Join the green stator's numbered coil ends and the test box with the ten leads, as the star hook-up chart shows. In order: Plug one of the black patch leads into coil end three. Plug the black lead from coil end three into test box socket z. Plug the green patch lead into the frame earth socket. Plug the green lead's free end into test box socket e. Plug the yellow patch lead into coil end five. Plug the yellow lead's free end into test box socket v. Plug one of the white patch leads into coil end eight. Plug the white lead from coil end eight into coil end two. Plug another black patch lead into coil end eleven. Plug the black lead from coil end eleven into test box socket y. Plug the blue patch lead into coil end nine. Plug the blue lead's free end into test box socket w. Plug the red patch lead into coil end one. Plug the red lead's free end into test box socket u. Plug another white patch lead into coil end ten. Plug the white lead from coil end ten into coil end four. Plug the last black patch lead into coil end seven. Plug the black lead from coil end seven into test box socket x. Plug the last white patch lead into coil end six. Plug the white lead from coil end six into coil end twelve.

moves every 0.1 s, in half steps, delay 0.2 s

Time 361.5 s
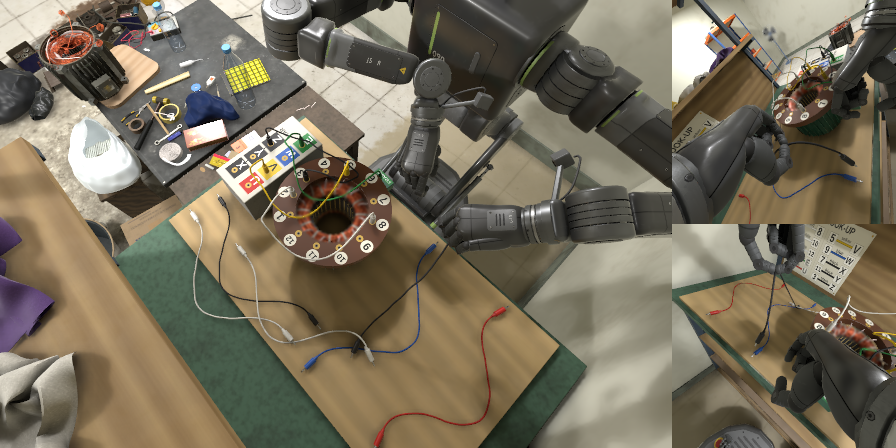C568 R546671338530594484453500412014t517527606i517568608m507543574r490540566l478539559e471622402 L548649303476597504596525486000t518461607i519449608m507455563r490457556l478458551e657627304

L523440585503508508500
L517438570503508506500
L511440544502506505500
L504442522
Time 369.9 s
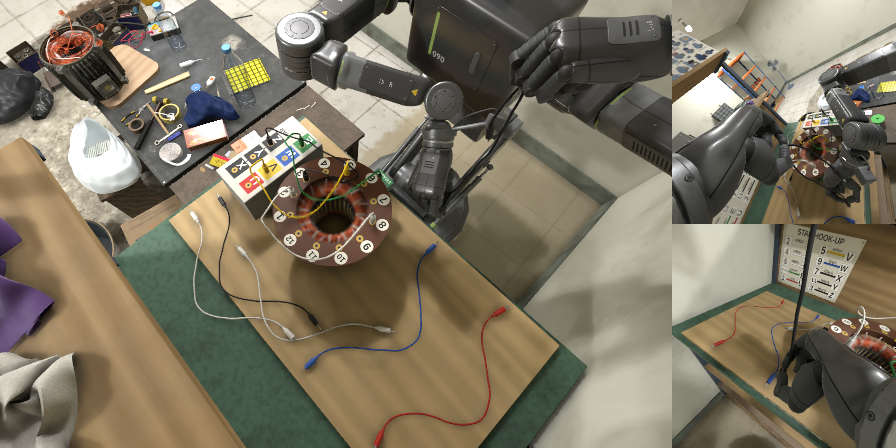C568 R552670322536588469445493417001t518534607i518556609m507543566r491540559l479540553e478628395 L555589327466594508591535478000t518461607i519449608m507455563r490457556l478458551e642608299

R484416496504500505500e503444504 L461514471510482498500
R482402495505500503500m500501499r499501499l500501499e503432508 L459516467510480498500
R477392492505500503500 L454518462511478497500
R468398492505498503500 L452518462511478497500e488496496
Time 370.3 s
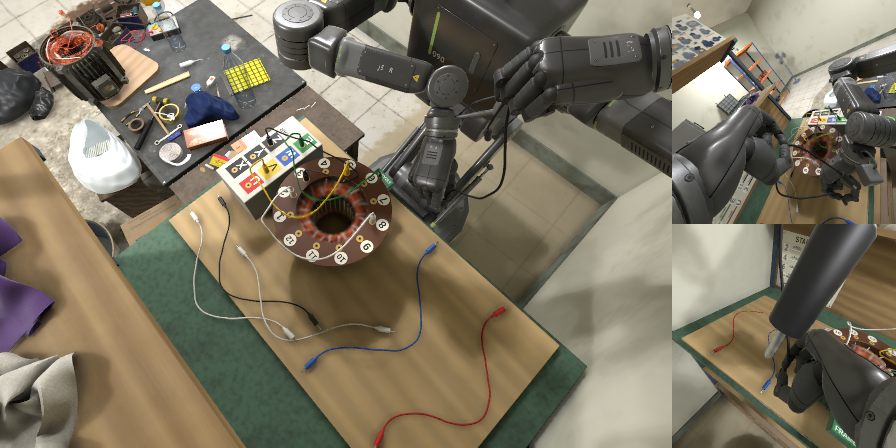C568 R549658321534589471445493417001t518534607i518556609m507543564r491541557l479541552e477622395 L549591322466594509593535489000t518461607i519449608m507455563r490457556l478458551e641608298

R444420486506498505500m500501499r500502499 L452518462510476498500e492494498
R418446480506500505500 L452518462510476498500
R400472475505500503500 L452518462512476499500
R394490474505500503500 L451520461512476499500
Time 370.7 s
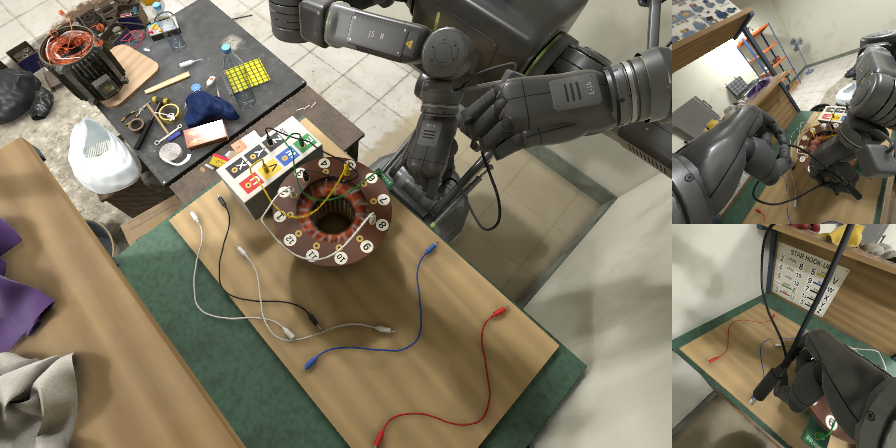C568 R538639318531592475446496416002t518534607i518556609m507545563r490543556l478542551e476609401 L539596312467594512594533509000t518461607i519449608m507455563r490457556l478458551e637607297

R394498474 L451520461510476498500
R397498473504500505500e483508520 L452518462511476497500
R399498474504498505500e487504516 L454518462511476497500
R397496473504498505500 L454516462512476499500
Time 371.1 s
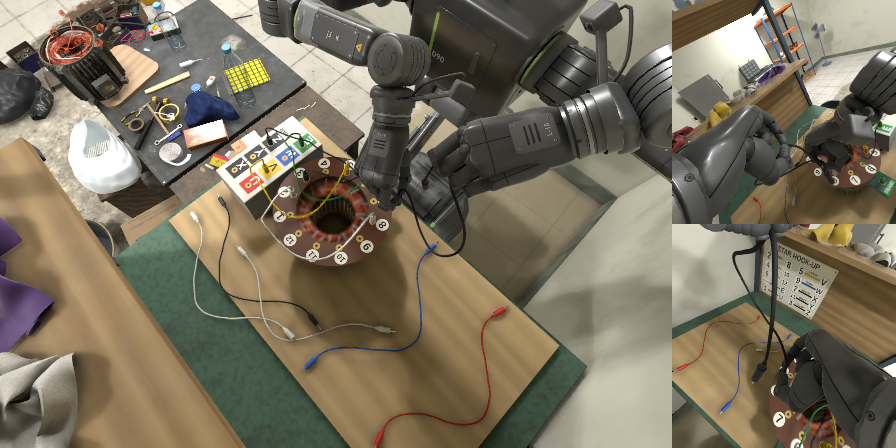C568 R519638313530593478446498416002t518534607i518556609m507545562r490543556l478542551e471612405 L530600305466593513592530525000t518461607i519449608m507455563r490457556l478458551e633606296

R396502475505500503500 L454520462510476498500
R396498475504500505500 L454516462510476498500
R402514476504500505500 L454518462510476498500
R416534479504500505500 L454518462510476498500
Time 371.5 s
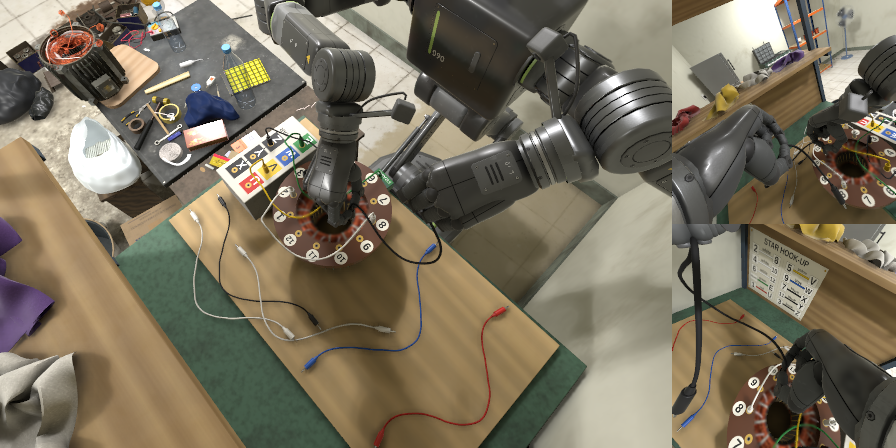C568 R498638307527595483447500415002t518534607i518556609m507545562r490543556l478542551e469613408 L520604296465592515587526542000t518461607i519449608m507455563r490457556l478458551e627605294

R448564486504500505500 L458516464510478498500e467490498
R478584495504500505500e495536497 L460516468510480498500e469488499
R497582501503500504500e494534503 L465512472509482500500
R501564503 L469510477507484499500
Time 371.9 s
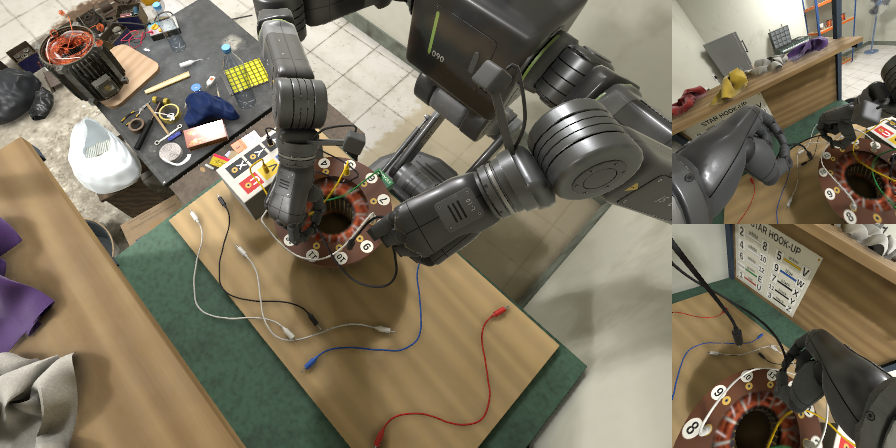C568 R483650302525596487447502415002t518534607i518556609m507545562r490543556l478542551e468620406 L510608287464592517578520559000t518461607i519449608m507455563r490457556l478458551e619602294

R501536503 L482504486503490499500
R501512503
R500498504
hold
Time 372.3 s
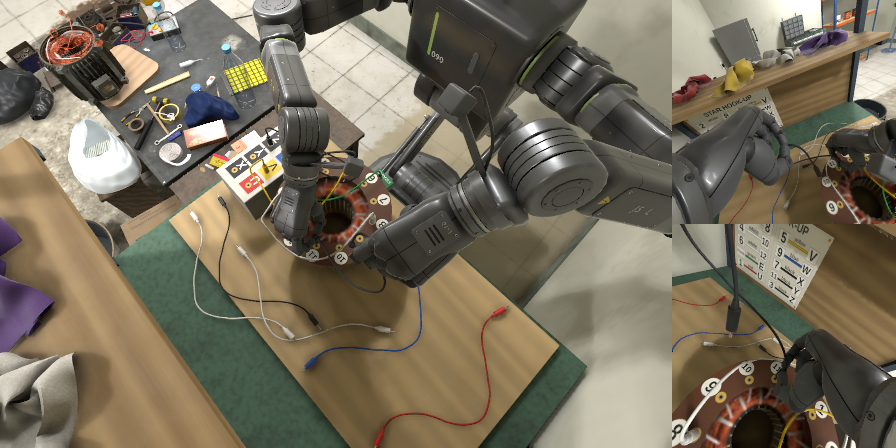C568 R483659302524596487447502415002t518534607i518556609m507545562r490543556l478542551e468624407 L506610283463591518574517565000t518461607i519449608m507455563r490457556l478458551e615602293

hold
hold
hold
hold
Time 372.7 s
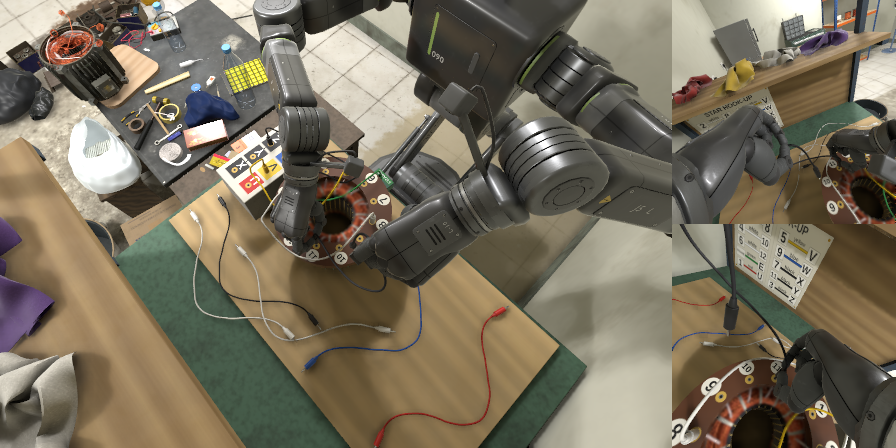C568 R483660302524596487447501415002t518534607i518556609m507545562r490543556l478542551e467624407 L506610283463591517574518565000t518461607i519449608m507455563r490457556l478458551e615602293

hold
R501506503
R501514503499500502500
R501518503
R501514503
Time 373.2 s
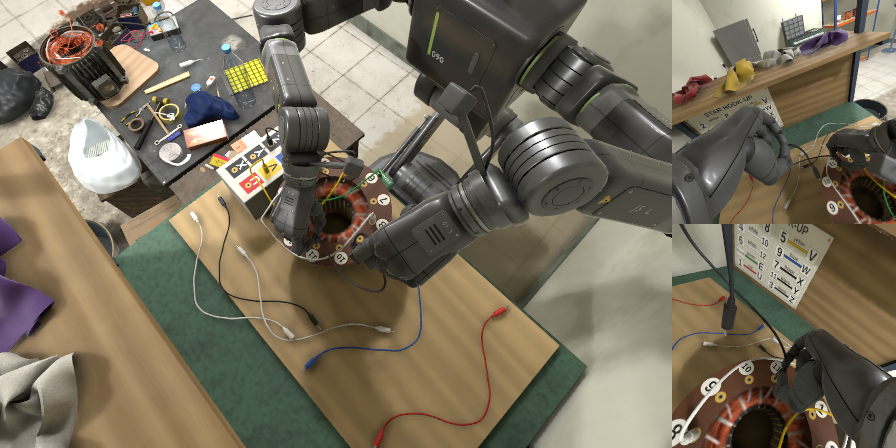C568 R483661302524596487447502415002t518534607i518556609m507545562r490543556l478542551e467625407 L506610283463591517574518565000t518461607i519449608m507455563r490457556l478458551e615602293

R500508504
hold
hold
R501502503
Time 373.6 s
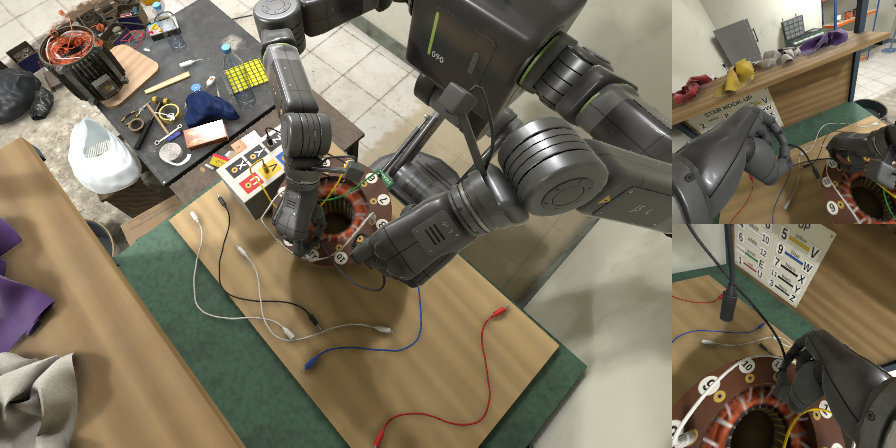C568 R483663302523596487447501415002t518534607i519556609m507545562r490543556l478542551e467626407 L506610283463591517574518565000t518461607i519449608m507455563r490457556l478458551e615602293

Rt501521487i504481486
R501508503t503526481i506476479
R501514503t503527480i506475478
R502518505t503528480
